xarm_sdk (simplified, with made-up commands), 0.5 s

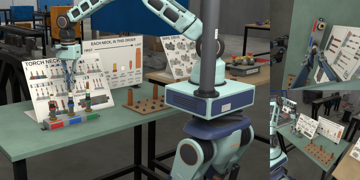R 528 341 181, 1 0 -100, 86 51 0, 11. Base. Camera -822 1045 586, 75 -60 -28, -62 -78 0
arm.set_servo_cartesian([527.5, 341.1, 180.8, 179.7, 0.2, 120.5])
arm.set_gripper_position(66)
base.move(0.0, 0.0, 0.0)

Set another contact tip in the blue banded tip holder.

arm.set_servo_cartesian([526.5, 344.1, 180.7, 179.9, -0.2, 73.2])
arm.set_gripper_position(158)
base.move(0.0, 0.2, 0.0)
